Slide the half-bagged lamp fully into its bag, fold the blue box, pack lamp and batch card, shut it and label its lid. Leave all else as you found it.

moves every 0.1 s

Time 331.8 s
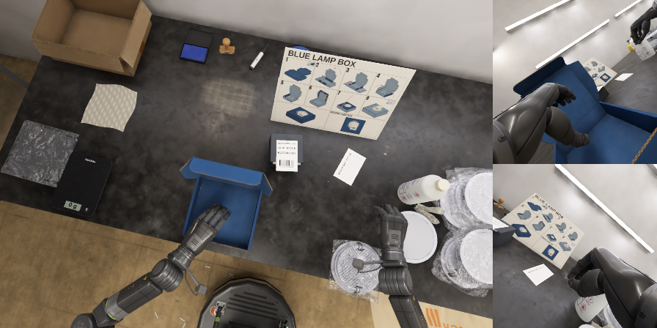C577 R607742270508581558511441580000t515541623i521551625m504549625r488551622l473553610e629741154 L481744261542574552453567442078t515500625i521407625m504407625r488406622l473408608e384749180

B504483499
Rt501504500i500497499
hold
hold
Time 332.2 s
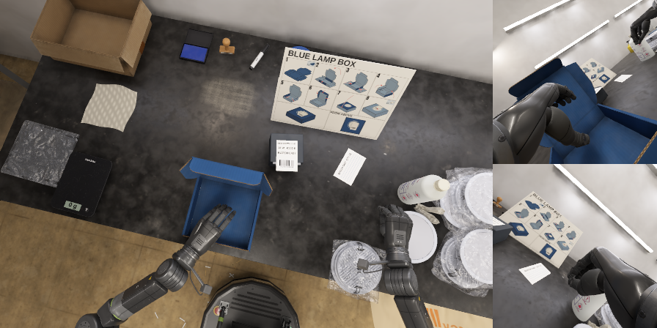C577 R608742270508581558511441580000t515542624i522551626m504549625r488551622l473553610e634742154 L483745261542574552453567442078t515500625i521407625m504407625r488406622l473408608e388748180

hold
hold
hold
Rt500502499
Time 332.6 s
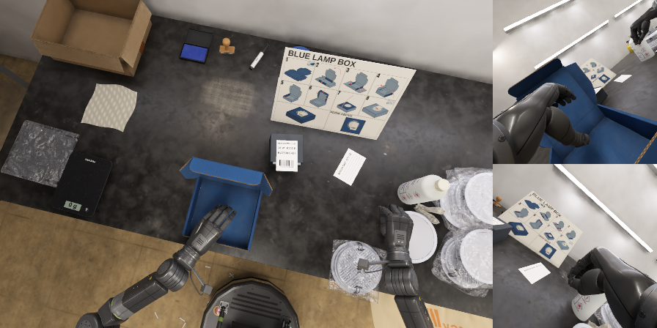C577 R609742270508581558511441580000t515542624i522551626m504549625r488551622l473553610e634741154 L483744261542574552453567443078t515500625i521407625m504407625r488406622l473408608e389749181

hold
hold
R496509518498500500500
R492519538497501501500t501503499
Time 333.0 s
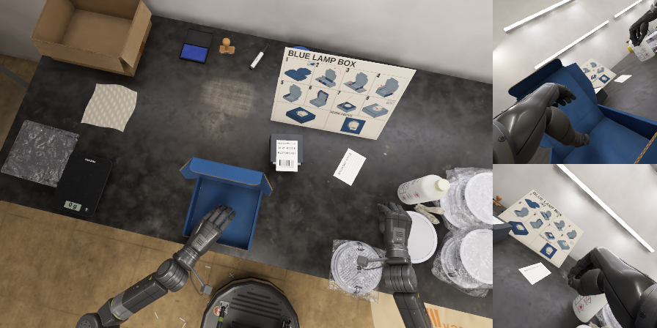C577 R608744274508582557511443581000t515541624i522551626m504549625r488551622l473553610e633742155 L483744261542574552453567443078t515500625i521407625m504407625r488406622l473408608e389749181

R488526551496501501500i499497499
R488526551496502500500
R489525550496502500500
R489525550496501500500
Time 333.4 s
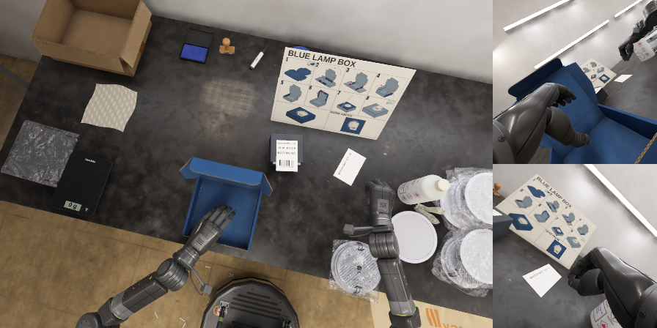C577 R603755294508585552514448584000t515541624i521551626m504549625r488551622l473553610e620745173 L483744261542574552453567443078t515500625i521407625m504407625r488406622l473408608e389749181

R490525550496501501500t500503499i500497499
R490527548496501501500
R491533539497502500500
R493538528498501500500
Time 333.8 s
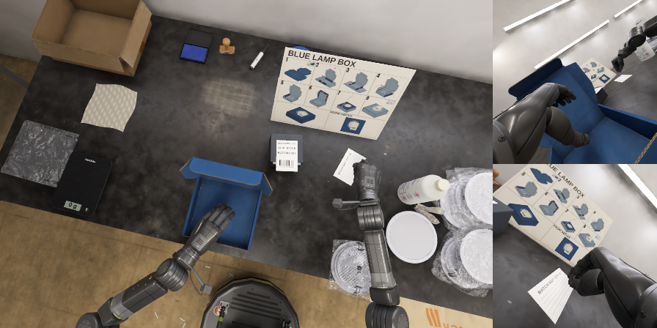C577 R599768311508588546515453587000t515542624i521551626m504549625r488551622l473553610e604742189 L483745261542574552453567443078t515500625i521407625m504407625r488406622l473408608e389749181

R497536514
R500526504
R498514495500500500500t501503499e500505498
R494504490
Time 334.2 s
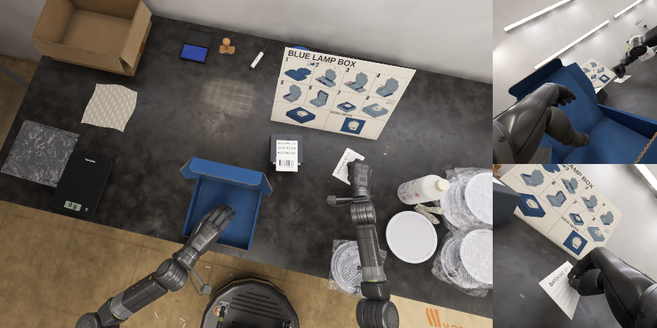C577 R597776313507588546515453587000t515543623i522552626m504550625r488551622l473553610e598743191 L483744261542574552453567443078t515500625i521407625m504407625r488406622l473408608e389749181

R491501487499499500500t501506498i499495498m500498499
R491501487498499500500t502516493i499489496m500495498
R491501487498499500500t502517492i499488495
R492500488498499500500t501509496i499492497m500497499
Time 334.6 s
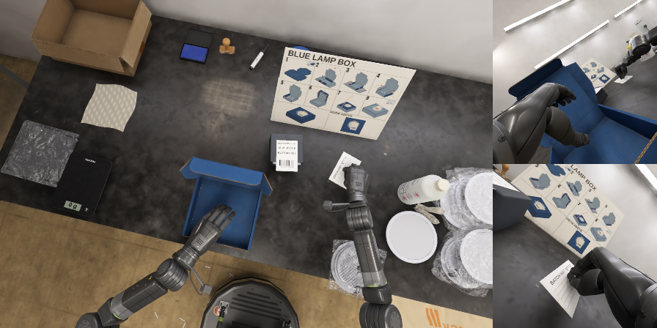C577 R594777308507589545514455588000t514545622i523551626m504549625r488551622l473553610e601746188 L483745261542574552453567443078t515500625i521407625m504407625r488406622l473408608e389749181

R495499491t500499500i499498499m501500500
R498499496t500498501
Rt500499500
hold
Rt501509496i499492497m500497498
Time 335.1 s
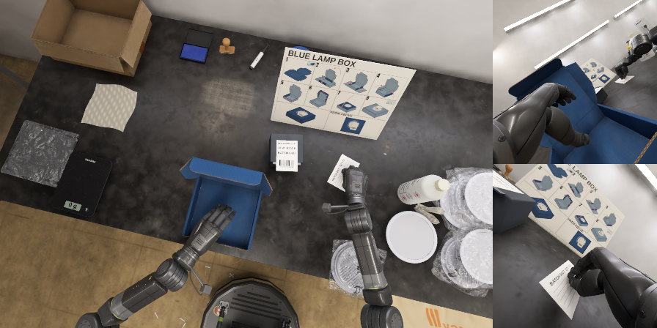C577 R593777307507590544513456589000t514543623i522552626m505550625r488551622l473553610e603747187 L483744261542574552453567443078t515500625i521407625m504407625r488406622l473408608e389749181

R495500493499499500500t503519490i499487494m500494496
R486500482498498501500t503524488i498485493m500493496
R478499472497497501500t502515493i498490496m500495498
R475498468497496501500t500504498i496498499m500498499
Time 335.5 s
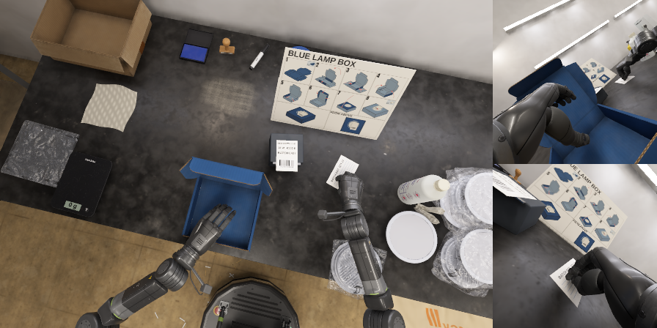C577 R587777299505591541511458590000t515551619i525547624m504549625r488551622l473553610e605750183 L483744261542574552453567443078t515500625i521407625m504407625r488406622l473408608e389749181

R475498469497496500500t499492503i497504502m500500501
R475498470496496500500t499491502i499503501e510506487
R475499469496496501500i500502501e509504489
R475499469496496501500t499492502m500501500e508504489
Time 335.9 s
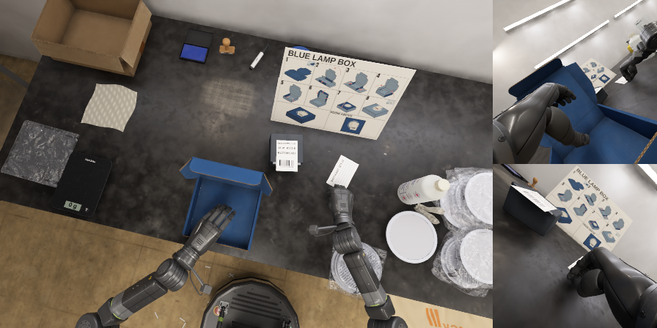C577 R577777287503593537506463593000t514548619i523550625m504548625r488551622l473553610e609753178 L483744261542574552453567443078t515500625i521407625m504407625r488406622l473408608e389749181

R475499469496497501500t499493502i500502501
R474499469496497500500t498493502i501502501
R474499469496496500500
R475499469496496500500
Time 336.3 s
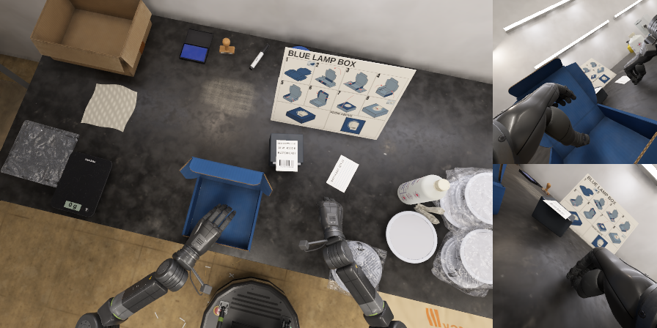C577 R566777275501594533502467594000t514547619i524551626m504548624r488551622l473553610e611756174 L483744261542574552453567443078t515500625i521407625m504407625r488406622l473408608e389749181

R475499469496496500500t498492502i501502501
R475499469496497500500t498492501
R475499470496497500500e501503497
R475499470496496500500
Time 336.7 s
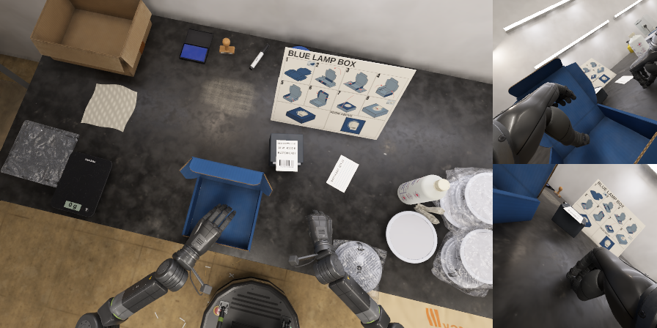C577 R556777263500596528498472596000t513541620i524551626m504550625r488551622l473553610e611758171 L483745261542574552453567443078t515500625i521407625m504407625r488406622l473408608e389749181

R475499469496496500500t498497501i499501500
R475499469496496500500t500510497i498495498m500497499
R474499469496496500500t503521492i498489495m501494497
R475499470496497500500t504525489i498489494m501493496
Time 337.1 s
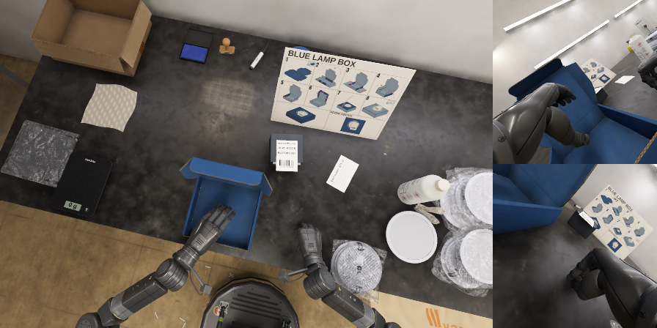C577 R546777251499597523492477597000t512545619i523544623m504550625r488551622l473553610e610760171 L483744261542574552453567443078t515500625i521407625m504407625r488406622l473408608e389749181

R478499473496497500500t503515494i499495497m501495497
R484500480t501504498i499504501m500496498
R491500488t500495502i499508503m500498500
R496500494499499500500t500494502i500507503
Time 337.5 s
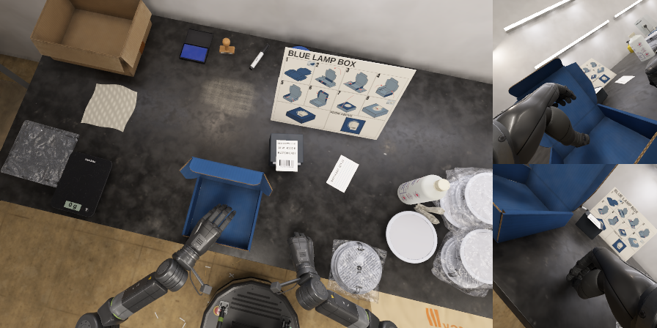C577 R541777244499598520490480597000t512546620i523548625m503552626r488551622l473553610e608762171 L483744261542574552453567443078t515500625i521407625m504407625r488406622l473408608e389749181

hold
Rm501498499
Rt500503499i499497499m501497498
R502497500t501514494i498491496m501494497
R505482505501501501500t502523489i496485493m501492496e503489508
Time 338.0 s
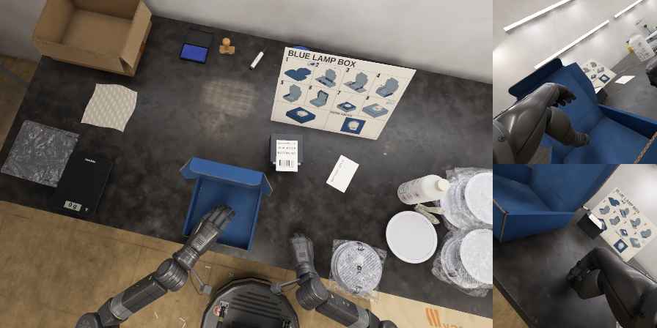C577 R541776243498598519490481598000t513545620i523548625m504550625r488551622l473553610e607762171 L483745261542574552453567443078t515500625i521407625m504407625r488406622l473408608e389749181

R512466513502502500500t501515494i498491496m501494497
R522468526504503500500t500505498i499498499m500496498
R531483536505504500500t499496501i499503501m500498499
R536495543505505500500t499495501i499503501
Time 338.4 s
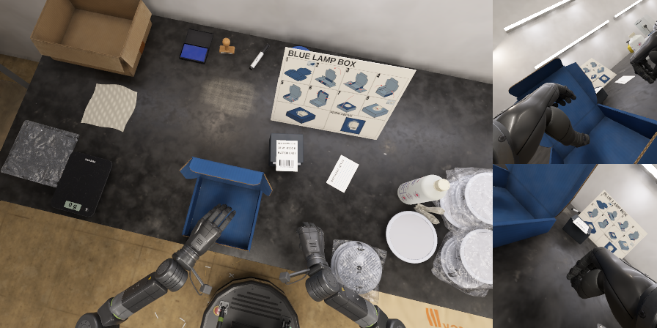C577 R549767255499597524494476597000t512545620i523549625m504551626r488551622l473553610e610756175 L483744261542574552453567443078t515500625i521407625m504407625r488406622l473408608e389749181

R537497544506505500500
R537498544506505500500m500499499
R537498543506506500500e502492505
R537498544506506500500e500491507
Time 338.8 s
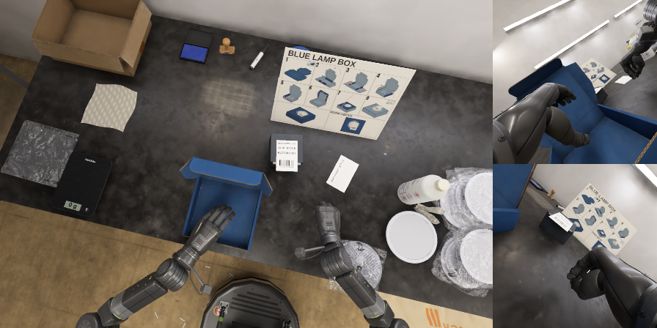C577 R563767273501595531501469595000t512543621i522550625m504551625r488551622l473553610e611753176 L483744261542574552453567443078t515500625i521407625m504407625r488406622l473408608e389749181

R537498544507506500500i500499500e497491509
R537498544507505499500m500499500
R536498543506505499500i499499500
R535497544506505500500
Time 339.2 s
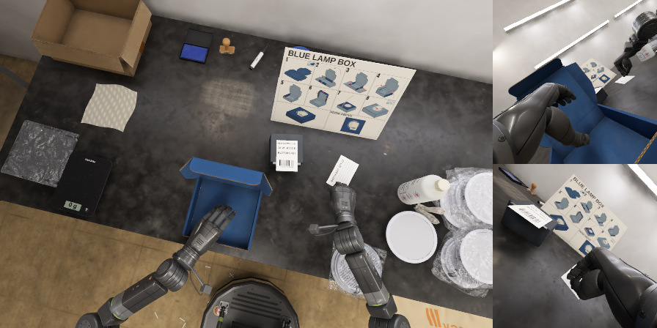C577 R578766291504593538507462592000t512542621i522550625m503550626r488551622l473553610e609750180 L483744261542574552453567443078t515500625i521407625m504407625r488406622l473408608e389749181

R536498544506506500500i499499500
R536499544507505499500t499500501
R535502542507505499500
R528515533505504500500i500499500
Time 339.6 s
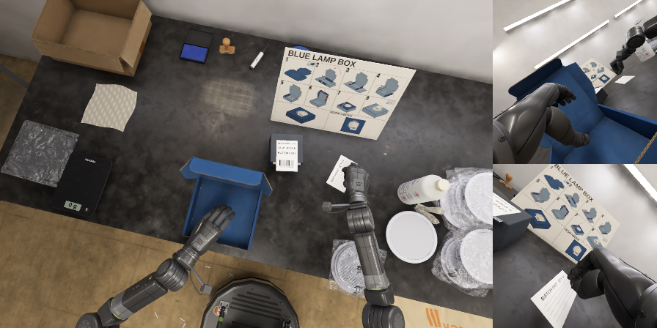C577 R591767309507589544513455588000t512543621i522550625m503551626r488551622l473553610e603745188 L483744261542574552453567443078t515500625i521407625m504407625r488406622l473408608e389749181

R518528522504503500500
R509531510i500498499m501498499
R503524503
R500512500
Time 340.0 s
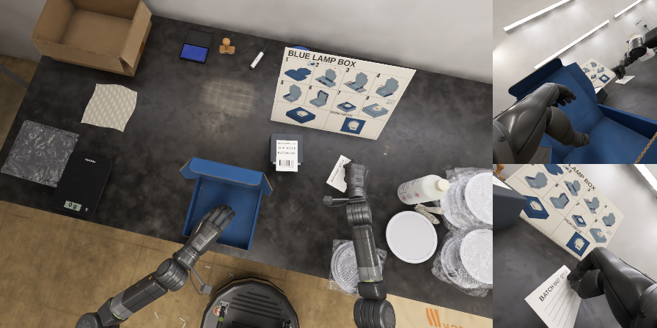C577 R595777313508588547515453587000t511543621i522547625m504551626r488551622l473553610e597745191 L483744261542574552453567443078t515500625i521407625m504407625r488406622l473408608e389749181

R499504498
R497504495499500500500t501509496i499495498m500496497
R494503491t502519491i499490495m500493496
R493502488498499500500t503522488i498487494m500491495e509506493
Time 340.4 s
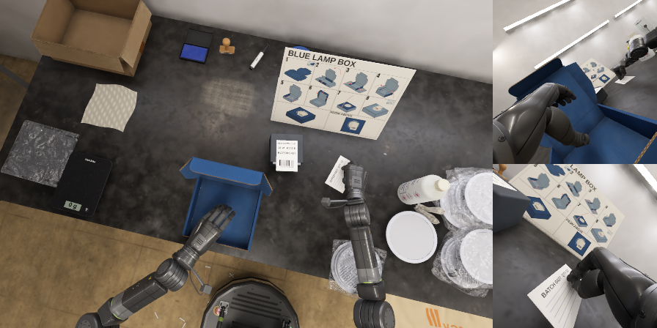C577 R593777312508588546515453587000t511546620i522542623m503552626r488551622l473553610e597747190 L483745261542574552453567443078t515500625i521407625m504407625r488406622l473408608e389749181

R492501487t504521490i498490495e510505492
R492501487498499501500i498494497e508505493
R491501487498499501500t506520491i500494496
R491501487498498501500t508520491
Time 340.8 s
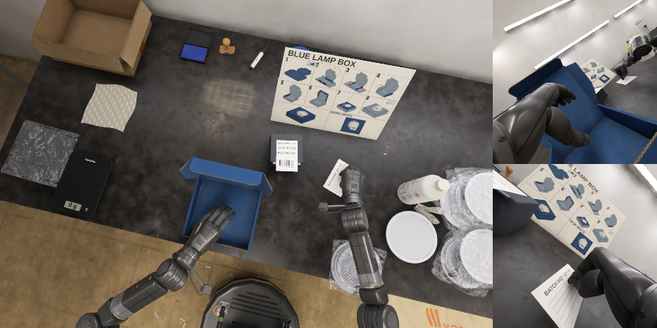C577 R590777307507589545513455588000t509548620i519541622m501552626r488551622l473553610e600749187 L483744261542574552453567443078t515500625i521407625m504407625r488406622l473408608e389749181

R491501488t508520491m503490495
R491502488498499500500
R491502488498499500500
R491502487498498501500t505513495i501498499m502492496
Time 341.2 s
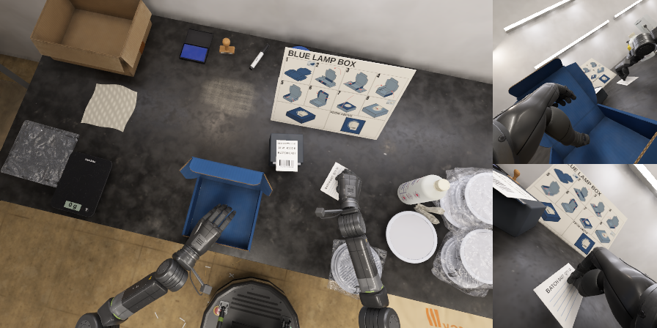C577 R586777303506590543512456589000t510548620i520540622m502553626r488551622l473553610e602751185 L483744261542574552453567443078t515500625i521407625m504407625r488406622l473408608e389749181

R492502488498499501500t504505498i502503501m502494497
R495502491t503496502i502507503m502497499
Rt502495502i501507503
hold
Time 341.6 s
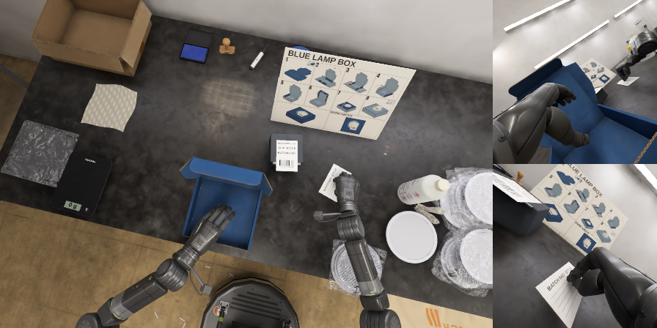C577 R585777300506590543511457590000t511547621i522545624m503554627r488551622l473553610e603752183 L483744261542574552453567443078t515500625i521407625m504407625r488406622l473408608e389749181

R500502499499499500500t501496501
hold
Ri502504502
R499502498m500497499
R498502496t500496501
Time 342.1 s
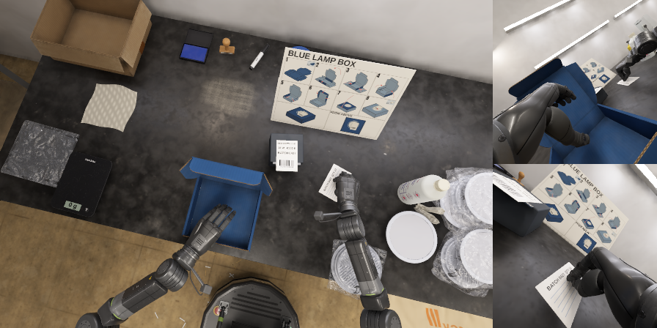C577 R585777301505590542511457590000t511547621i522545624m503554627r488551622l473553610e603752183 L483744261542574552453567443078t515500625i521407625m504407625r488406622l473408608e389749181

R496502494
R494502492498499501500
R493502490
R493502490498499500500
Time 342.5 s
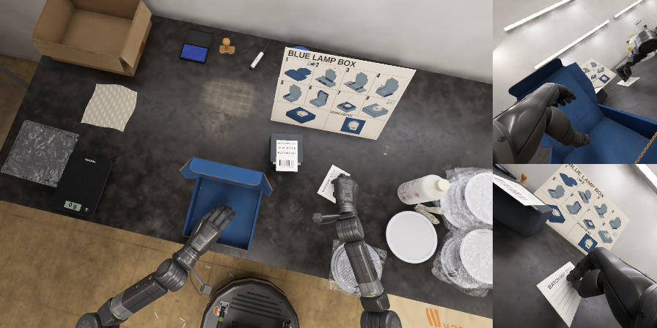C577 R583777298504591541510458590000t511546621i523545624m503553627r488551622l473553610e604753182 L483744261542574552453567443078t515500625i521407625m504407625r488406622l473408608e389749181

R494502490
R494502490498499500500m501497499
R494502490
R493502490498499501500t502508497i500498499m501494497
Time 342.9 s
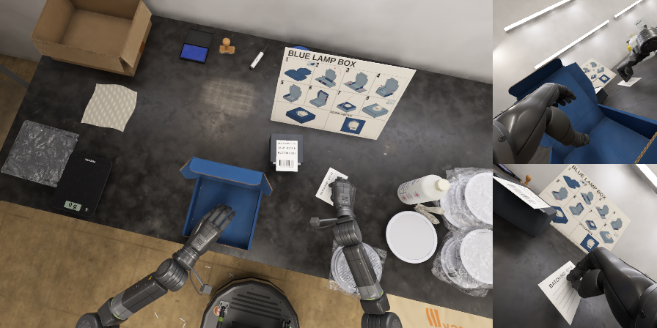C577 R580777295504591540509459591000t511545621i523546624m503553627r488551622l473553610e605754180 L483744261542574552453567443078t515500625i521407625m504407625r488406622l473408608e389749181

R493502490t504518492i499492496m501491495
R493502490498499501500t505522490i497490495m501490495
R494502490498499500500i498493496m501490495
R494502490498499500500t505519491i498495497
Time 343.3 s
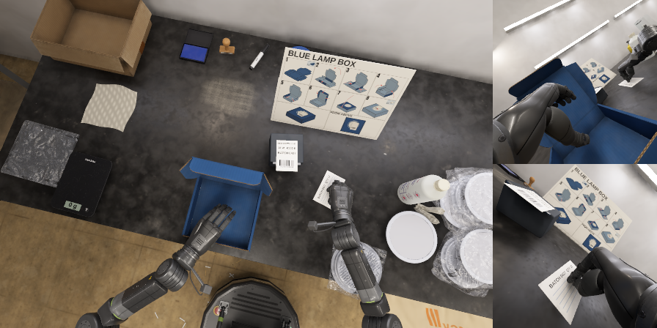C577 R578777292503592539508461592000t509549620i519542622m503554627r488551622l473553610e606755179 L483744261542574552453567443078t515500625i521407625m504407625r488406622l473408608e389749181

R493502490498499500500i501493496
R493502490t509519491e504500497
R493502490498499500500
R495502492t507513495i502498499m501491496
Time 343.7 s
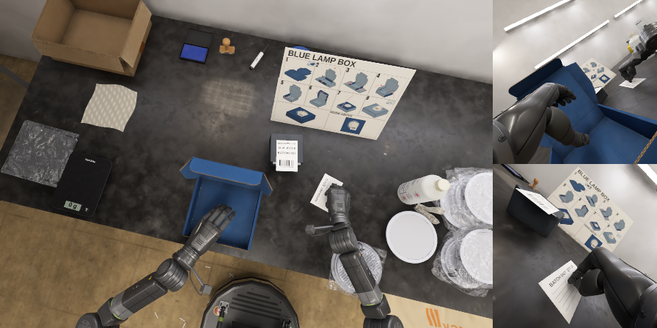C577 R575777289503592538507462592000t508549620i518541622m503554627r488551622l473553610e607755178 L483744261542574552453567443078t515500625i521407625m504407625r488406622l473408608e389749181

R497502494t506505499i503503501m501493497
R500497497t505496502i503507503m501496498
R501488499t503495502i502507503m501496498
R502478502
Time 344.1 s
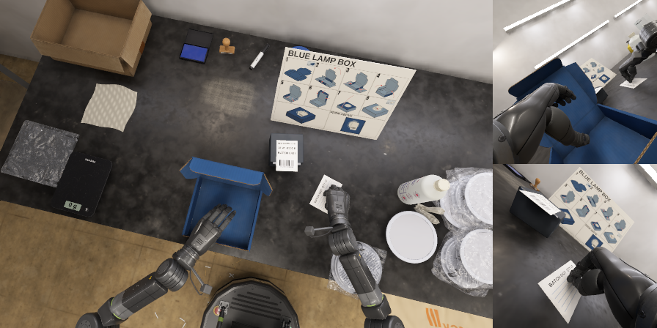C577 R575776288503593537507463593000t511548621i521544623m503554627r488551622l473553610e608755178 L483745261542574552453567443078t515500625i521407625m504407625r488406622l473408608e389749181

R502473502i502505502
R502478501
R501488500t502496501
hold
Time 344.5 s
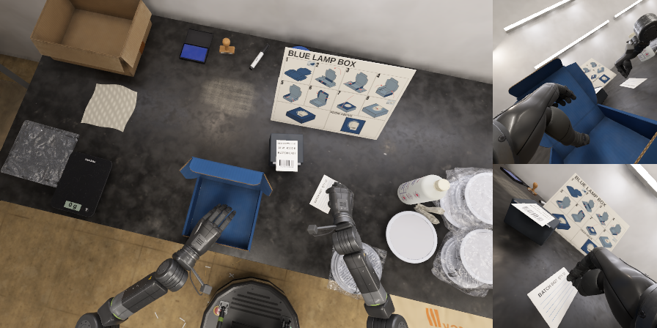C577 R575768288503593537506463593000t511548621i522545624m503554627r488551622l473553610e608751180 L483744261542574552453567443078t515500625i521407625m504407625r488406622l473408608e389749181

Rt501496501
Rm500497499
hold
Ri501503501
hold
R501499499
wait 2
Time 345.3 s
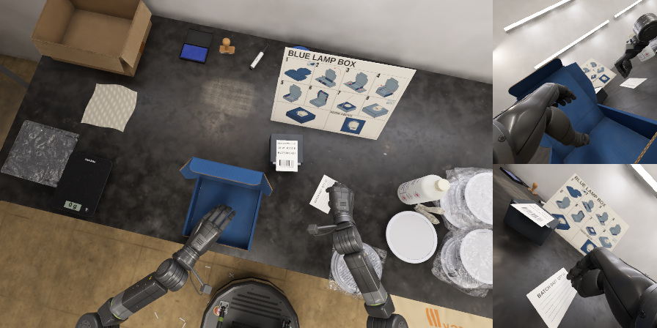C577 R575768289503593537506463593000t511546621i523548625m503553627r488551622l473553610e608751180 L483744261542574552453567443078t515500625i521407625m504407625r488406622l473408608e389749181

R503499503499493497500t501496501i501503501m500500499r500502500l499502500
R505499507499487492500t500486502i501511502m499509500r499511501l498509501
R507499509498483490500t500477502i501521502m500521502r500516501l499519500
R506499508498483490500t501477502i500522501m501519500r500518500l499519500
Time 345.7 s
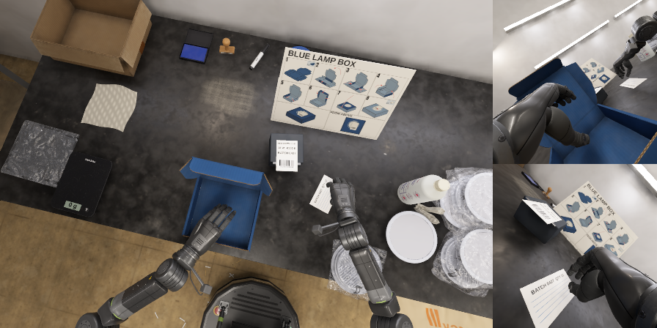C577 R577768292506593535487466593019t512530623i524562627m502566628r487563623l471565610e610748181 L483744261542574552453567443078t515500625i521407625m504407625r488406622l473408608e389749181

R506499509498483490500i499516500m502514499r501511499l501514499
R505499509498483490500i499508499r500509499l501508499
R505499509498482489500t501498500i498503499
R505498509498483489500
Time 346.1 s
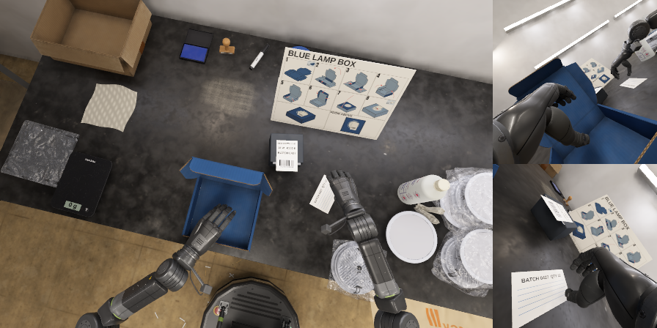C577 R579768296512593535461472588040t513519624i523574626m504575626r488574621l473577609e610741185 L483744261542574552453567443078t515500625i521407625m504407625r488406622l473408608e389749181

R506499509498483490500t501500500
R506499508498483490500
R506499508498483490500t501500500m500499499
R505499509498483489500t502500500i499500499
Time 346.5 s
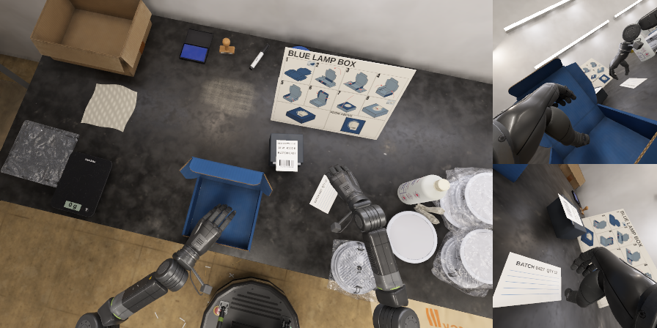C577 R581768299516592535439481577040t514519624i522574626m504575625r488575621l473577609e608736189 L483744261542574552453567443078t515500625i521407625m504407625r488406622l473408608e389749181

R506499509498483489500t501500501
R505501509499482489500
R505507508499483490500
R505516506499486491500
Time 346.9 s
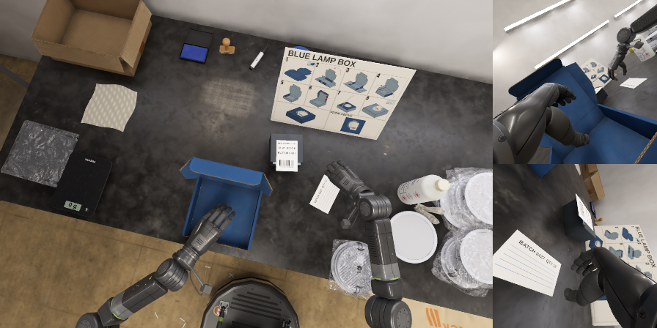C577 R583770303521590538421493561040t515519625i521574625m504574625r487575621l473577609e600731195 L483744261542574552453567443078t515500625i521407625m504407625r488406622l473408608e389749181

R503520503499491495500
R501520499
R497512493499500500500
R493505487498500500500
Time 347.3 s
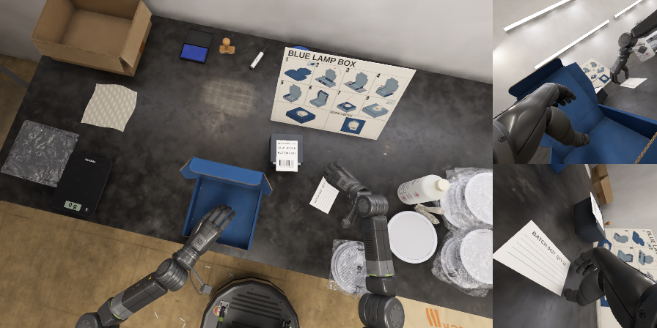C577 R583777303521590538418496557040t514519625i521574625m504574625r487575621l473577609e596732197 L483744261542574552453567443078t515500625i521407625m504407625r488406622l473408608e389749181

R491501484497500501500e515505490
R490501483497500502500t501500500
R490501483t502500500i501501501
R490501482497500501500
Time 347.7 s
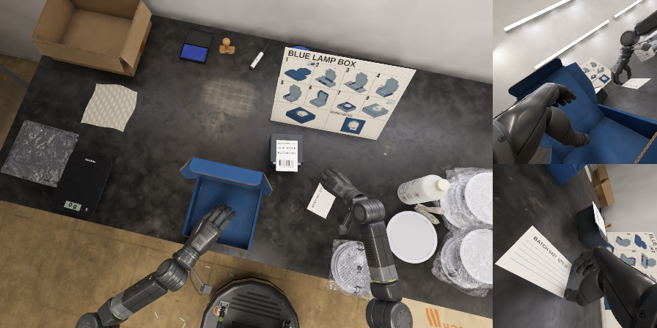C577 R579776297520591535418496557040t514519625i521574625m504574625r487575621l473577609e602734193 L483744261542574552453567443078t515500625i521407625m504407625r488406622l473408608e389749181

R490501482497500501500
R489502482496500502500
R490502483
R490502484497500501500i501500500
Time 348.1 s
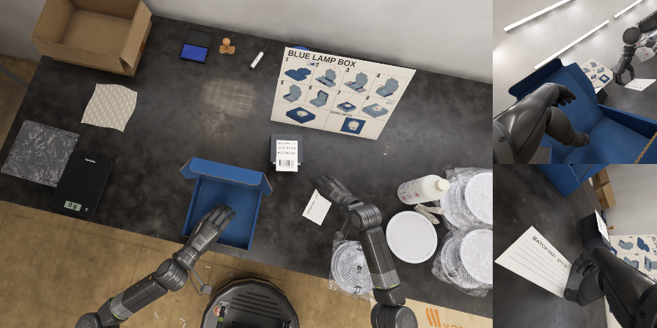C577 R575776291518593532418496557040t515519625i521575626m504574625r487575621l473577609e606736190 L483744261542574552453567443078t515500625i521407625m504407625r488406622l473408608e389749181

R494502488t501501499
R497502493498500501500
Ri501500500
Rt500499500
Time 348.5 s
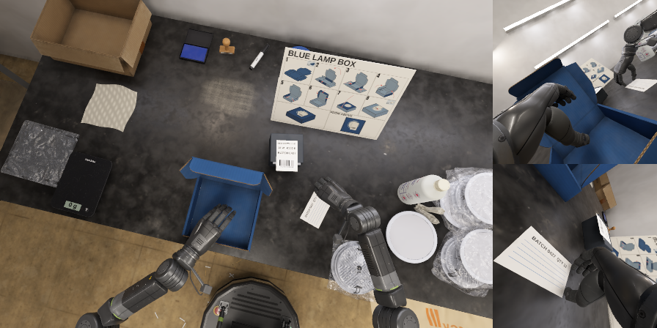C577 R573776289517594531418496557039t516520624i521575626m504574625r487575621l473577609e608737189 L483744261542574552453567443078t515500625i521407625m504407625r488406622l473408608e389749181

hold
R498502494t499499501 Lt500495500i500506500m500506500r500505500l499507501
R493501487498500500500 Lt500490500i500512500m500511500r500511500l499512501
R489501481496500501500 Lt500489500i500513500m500512500r500512500l500511500
R487501478496500501500 Lt500489500i500513500m500512500r500512500l500506499
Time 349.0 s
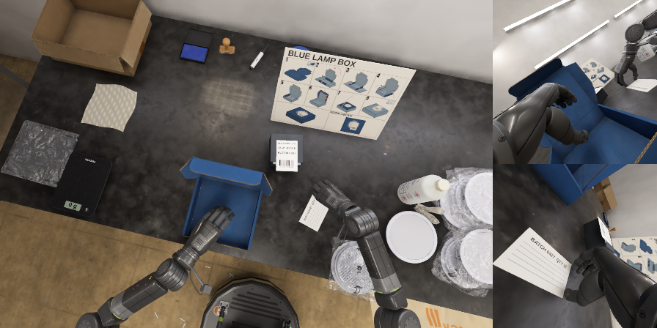C577 R571776286516594529418497557040t515519625i521574625m504574625r487575621l473577609e610737187 L483744261542574552453567443060t515492625i521417625m504416625r488416622l473420610e389749181

R487501478496500502500 Lt500490500i500505500m500505500r500505500l500500499
R487501478496500502500 Lt500492500i500505500m500505500r500505500l500502500
R487501479496500502500e507500494 Lt500497500m500504500r500504500
R487501478496500501500 Lt500501500i500501500m500501500
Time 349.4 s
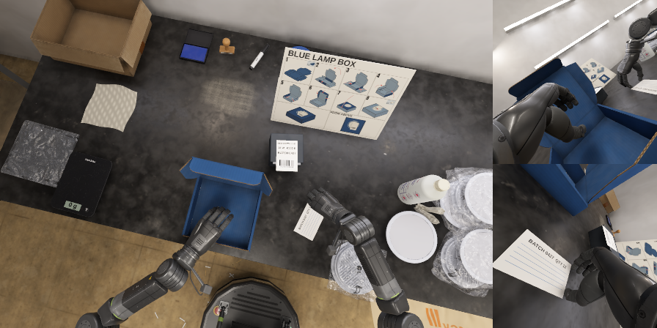C577 R566776278514596525418497557040t514519625i521574625m504574625r487575621l473577609e613739184 L483744261542574552453567443043t515482625i521424625m504424625r488423622l473422609e389749181

R487501478496500501500t501500500 Lt500495499i500504500m500502500
R486501478496500502500 Lt500498500i500501500
R486501479496501502500 Lt500495500i500502500m500502500
R487501478 Lt500501500i500499500
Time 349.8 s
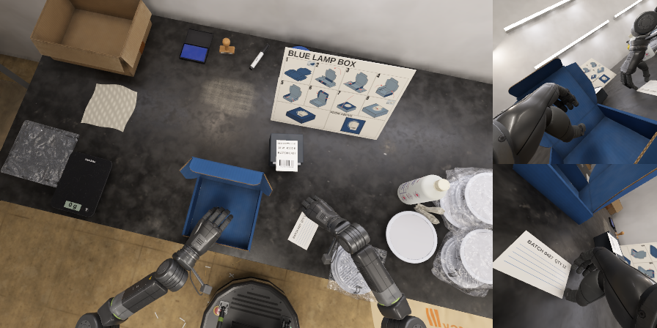C577 R561776270512597520418498557040t515519625i521574625m504574625r487575621l473577609e615739182 L483744261542574552453567443038t515479624i521427625m504426625r488425622l473423609e389749181

R486501478497500501500
R487501478
R487501478i500500499 Lm500499500
R487501478
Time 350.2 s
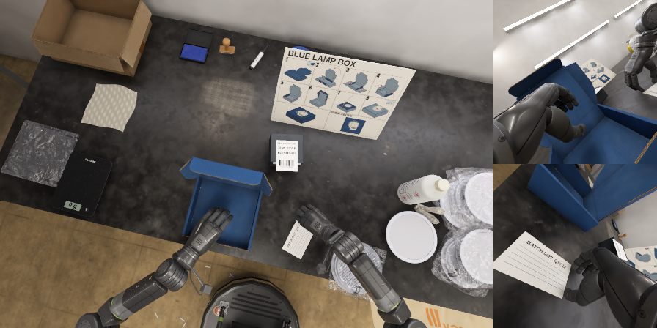C577 R555777262511598518418498558040t515519625i521574625m504574625r487575621l473577609e617741179 L483744261542574552453567443040t515481624i521426625m504426625r488425622l473423609e389749181

R486501478
R486501478
R486501478i500500501
R487501478
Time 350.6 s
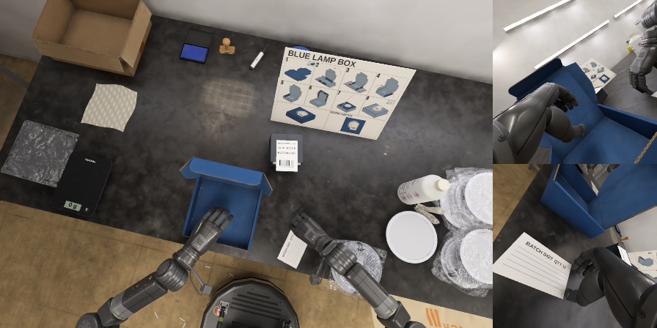C577 R550777254511598518418498557040t514519625i521574625m504574625r487575621l473577609e618742177 L483744261542574552453567443040t515481624i521426625m504425625r488425622l473423609e389749181

R487501478
R487501478t502501499
R488501480
R490501484
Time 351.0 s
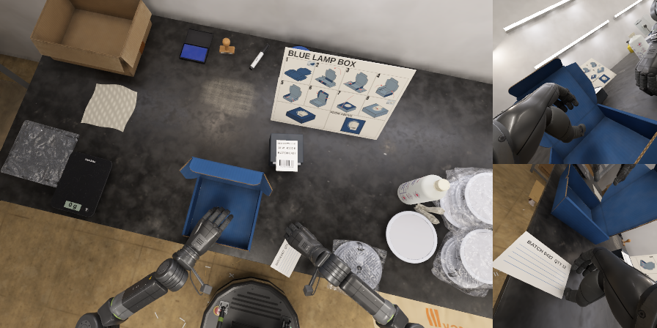C577 R545777246511598518418498557039t516520624i521574625m504574625r487575621l473577609e619743176 L483744261542574552453567443040t515481624i521426625m504425625r488425622l473423609e389749181

R493501488t499500500i500501500e501499499
R495501490
R497501492t499499501
hold
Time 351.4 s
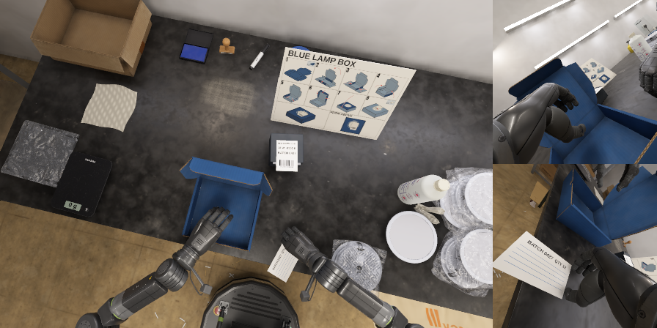C577 R543777243510598518418498558040t515520624i520574625m504574625r487575621l473577609e619743175 L483744261542574552453567443040t515481624i521426625m504425625r488425622l473423609e389749181

R503491498501501501500
R508472500502503503500i501501501
R515458501505507506500
R519458498508510508500i500499500
